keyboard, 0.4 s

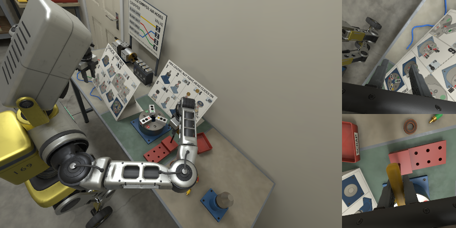R 170 658 438, 0 100 0, -74 0 -68, 17. L -324 608 687, 0 100 0, 41 0 91, 43. Base. Camera 820, 17 75 63, 98 -21 0

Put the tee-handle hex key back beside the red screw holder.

R> d1 f6 x17
